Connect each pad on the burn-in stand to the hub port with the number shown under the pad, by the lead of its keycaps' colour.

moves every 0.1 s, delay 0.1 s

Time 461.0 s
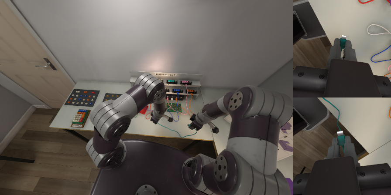C553 R576669319494600506566500575014e567552285 L518689334495600505565500576011e503568315

R506495523501536502500 L503468490500538501500
R506498526501537502500 L506470495499537501500
R506499526502537501500 L510473503499536501500
R506499525502535501500 L513475509500535500500
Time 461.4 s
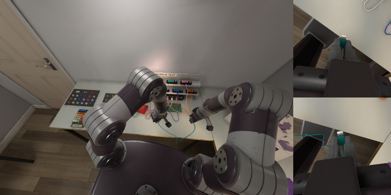C553 R579668329495599510595502530014e568551288 L520676331497600507595500531011e500557308

R506499521502529501500 L512480511500530500500
R504499515502522500500 L509485509500523500500
R502499508502513500500 L505491505500513500500
R499499502
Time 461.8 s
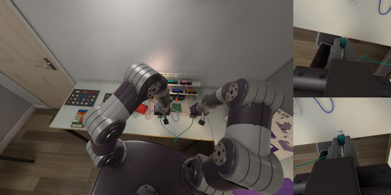C553 R581667337499599514600503492014e568552292 L525669335500600507600500492011e498552307

hold
hold
hold
hold
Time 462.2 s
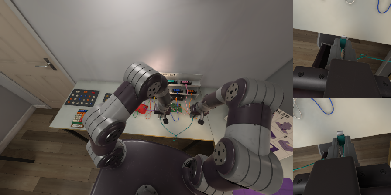C553 R581667337498599515599503490014e569553293 L525668335500600507600500491011e498552307

hold
hold
hold
hold
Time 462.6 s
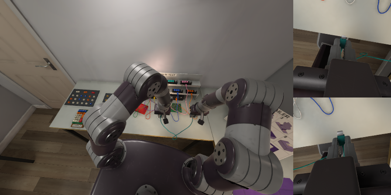C553 R581668337498599514599503490014e569553293 L525668335500600507600500491011e498552307

L499500499 B503500500
B512502500
B525504501
B539506501
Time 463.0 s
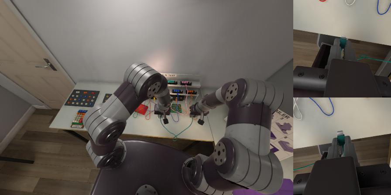C553 R581667338498599515599503490014e569553294 L525668336500600508600500491011e498552308

B548507501
B554508501
B557508501
B556508501
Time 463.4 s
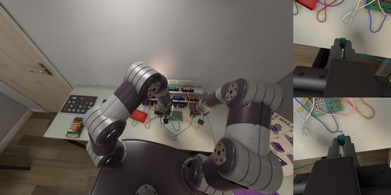C553 R581668337498599514599503490014e568553289 L525669335500600507600500491011e498552304

B552508501
B544506501
B532504501
B519503501
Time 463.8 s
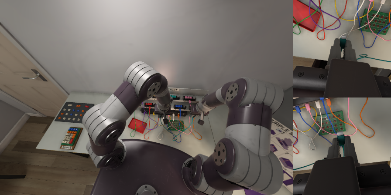C554 R581668336498599514599503490014e568552289 L525669334500600506600500491011e498552303

hold
hold
hold
hold
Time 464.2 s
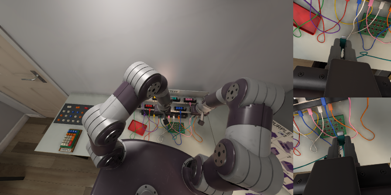C553 R581667336498599515599503490014e568552292 L525668334500600507600500491011e498551307

hold
hold
hold
hold
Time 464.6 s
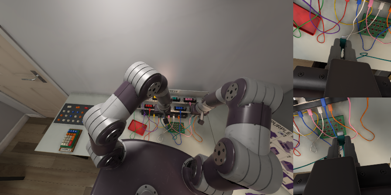C553 R581668337498599514599503490014e568553292 L525669335500600507600500491011e498552306

hold
R499499499 L499499499
hold
hold
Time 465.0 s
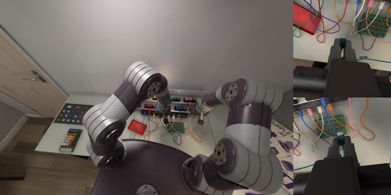C553 R581667337498599515599503490014e569553293 L525669335500600507600500491011e498552307

hold
hold
hold
hold
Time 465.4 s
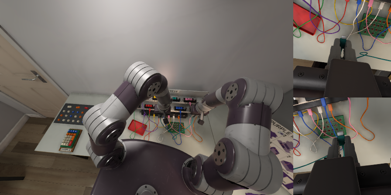C553 R581668337498599514599503490014e569553293 L525669335500600507600500491011e498552307

hold
hold
hold
hold
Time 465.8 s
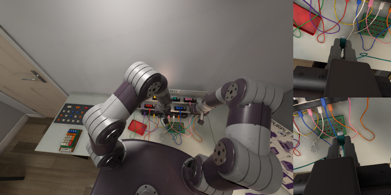C553 R581668337498599514599503490014e569553293 L525669335500600507600500491011e498552307

hold
hold
hold
hold
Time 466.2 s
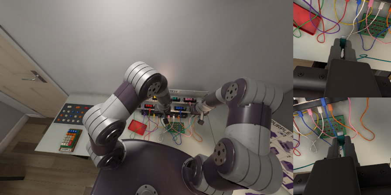C553 R581668337498599514599503490014e569553293 L525669335500600507600500491011e498552307

hold
hold
hold
hold
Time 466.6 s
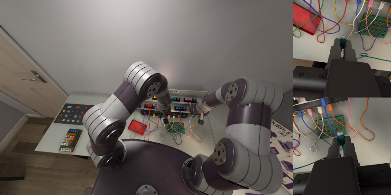C553 R581668337498599514599503490014e569553293 L525669335500600507600500491011e498552307

hold
R500511501
R500524504
R500536506
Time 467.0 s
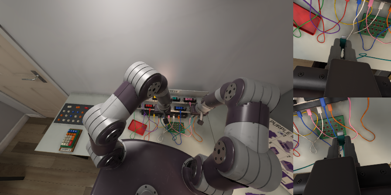C553 R581671338498599514599503490014e569554294 L525669335500600507600500491011e498552307

R500544508
R500549508
R501550508501500499500
R501549509
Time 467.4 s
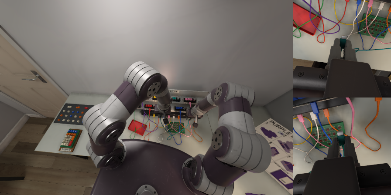C553 R582690341498599514599503490014e572568304 L525669335500600507600500491011e498552307

R500547510
R500539511
R500531512
R500520512
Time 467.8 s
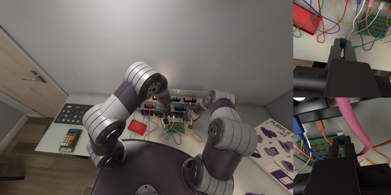C553 R582709346498599514599503490014e574587311 L525669335500600507600500491011e498552307

R500512509
R500504505
hold
hold
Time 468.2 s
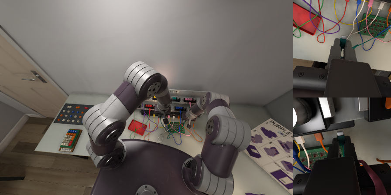C553 R582714349499599515600503491014e574593314 L525669335500600507600500491011e498552307

hold
hold
R499499501
R498500503499501500500
R498499504
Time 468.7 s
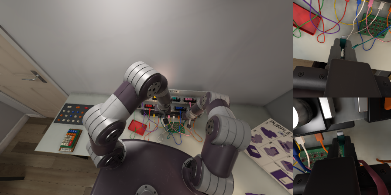C553 R582714349499599515600503490014e574593314 L525669335500600507600500491011e498552307

R499499503
R500499503
R500499504
R500499506
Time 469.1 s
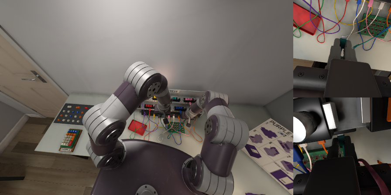C553 R582714351499599514599503490014e574594316 L525669335500600507600500491011e498552307

R500498508501500500500
R500498510502500500500
R501499513
R501499514503500499500
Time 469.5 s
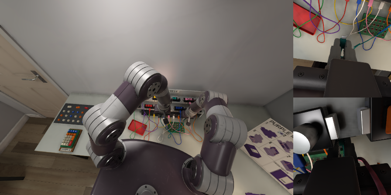C553 R582714354498599514599503490014e574595317 L525669335500600507600500491011e498552307

R501499516504500499500
hold
hold
R501498509502500500500
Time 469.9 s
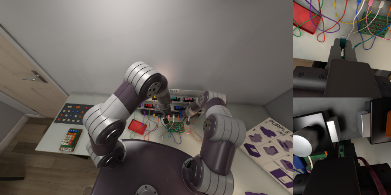C553 R582714356498599514599503490014e574596320 L525668336500600507600500491011e498552309

R500498502501500500500
R499498499
R499498497
R499498497
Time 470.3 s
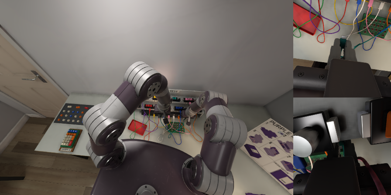C553 R582714353498599514599503490014e574595317 L525669335500600507600500491011e498552307

hold
hold
hold
R499498498
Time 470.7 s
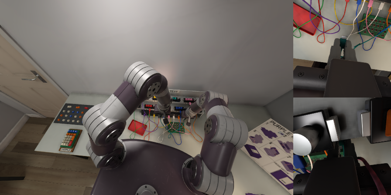C553 R582714353498599515599503490014e574595316 L525669335500600507600500491011e498552306

R499499499500500500510
hold
hold
hold
R499498499
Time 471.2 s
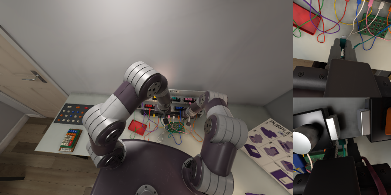C553 R582714354498599515599503490024e574595317 L525669335500600507600500491011e498552307

R499492497
R499485493
R499474490
R498464488
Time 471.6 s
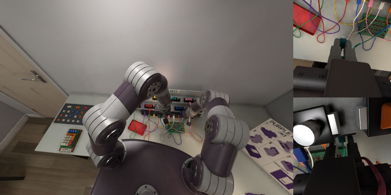C553 R582711352498599515599503490024e574592315 L525669335500600507600500491011e498552307

R498456487
R498452487 L501499500
R498450487 L509499507
R499450487 L520500514
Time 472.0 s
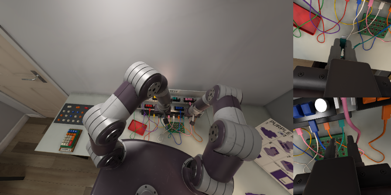C553 R582694347498599515599503490024e573575309 L525669335500600507600500491011e498552307

R505455486 L532500522
R512462485498500500500 L539500528
R524471484497500500500 L542500531
R534481482497500499500 L542501531
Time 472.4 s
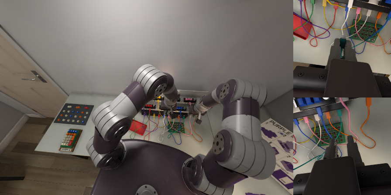C553 R584675342499599515599503490024e572559299 L538669344500600506600501491011e505558312

R540487481496500499500 L536506532
R542490480496500499500 L528511532
R537492483497500498500 L516518529
R527494487497499498500 L507521524501499499500
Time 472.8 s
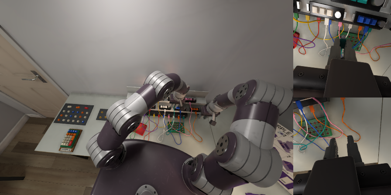C553 R600669334499599510599502490024e579555293 L553672357499600506600501491011e512571318

R514496492 L501518517
L499512511
hold
R499499499
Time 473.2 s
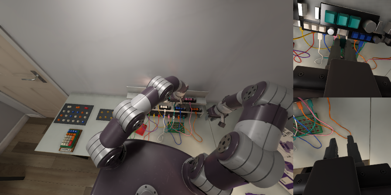C553 R608667330501600508600500491024e582555291 L556679365500600506600501492011e514581323

L499499499
hold
hold
L499498502500501500500
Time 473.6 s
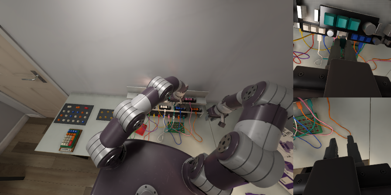C553 R608667330501600507600500491024e582555291 L556680366500600507600500492011e514581324

L500497504
L500498504
L500499503
L499499503
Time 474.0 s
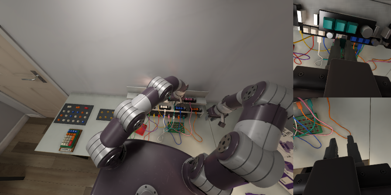C553 R608667330501600507600500491024e582555291 L556679367500600507600501491011e514582324

L499499504
L499499506
L499499507
L500500509
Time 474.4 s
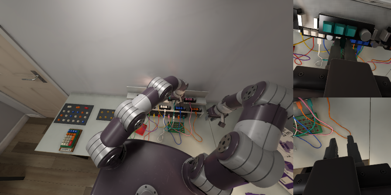C553 R608667330501600508600500491024e582555292 L557679369500600506600501491011e514584326

L500500512502500500500
L500500512503500500500
L500500515504500499500
hold
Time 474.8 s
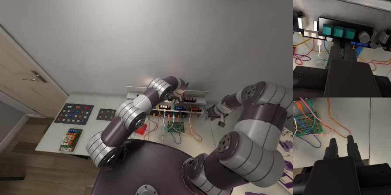C553 R608667331501600508600500491024e582555293 L557679372499600506600501490011e515586328

L500500514
L500500509502499499500
L499499503
L499499499501499499500
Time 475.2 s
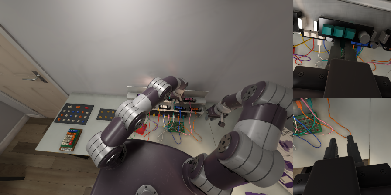C553 R608667331501600508600500491024e582555293 L557679371500600506600501490011e514586328

L499499497
L498499497
hold
hold
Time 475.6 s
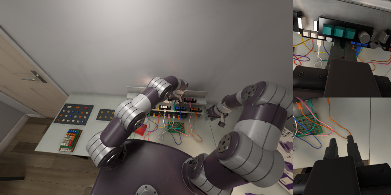C553 R608668330501600507600500491024e582555291 L557679369501600507600500491011e514584325

hold
L499499498
L499500499500500500510
hold
hold
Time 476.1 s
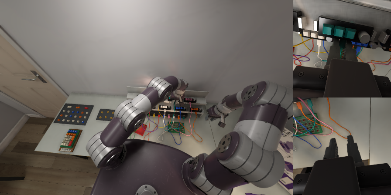C553 R608667330501600507600500491024e582555291 L557679369500600507600500491021e514584325

hold
L499498499
L498492494
L498486487
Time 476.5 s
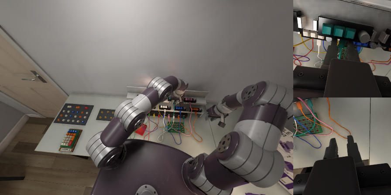C553 R608668330501600507600500491024e582555291 L557679369501600507600500491021e514584325

L497478476
L496474466
L496477457
L495483452
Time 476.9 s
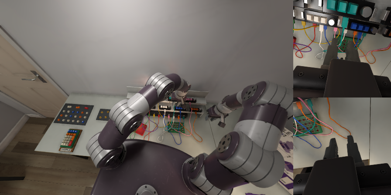C553 R608668330501600507600500491024e582555291 L556670358501600507600500491021e513573319

L495490455499500501500
L496495465
L497498480
hold
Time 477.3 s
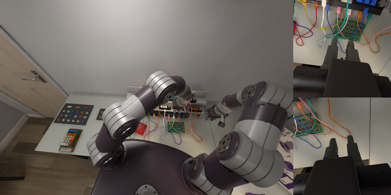C553 R608667330501600507600500491024e582555292 L554667342500600507600500491021e512563310

hold
hold
hold
hold
hold
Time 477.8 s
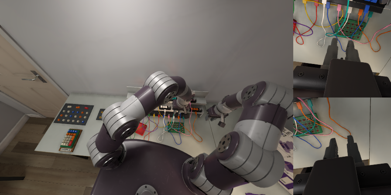C553 R608668330501600507600500491024e582555291 L554667341500600507600501491021e512562309

L499499499
hold
hold
hold
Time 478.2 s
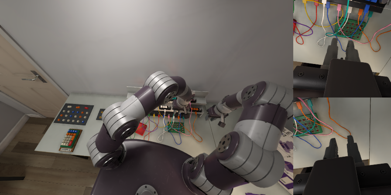C553 R608667330501600507600500491024e582555291 L554667341500600506600501491021e512562309

hold
hold
hold
hold
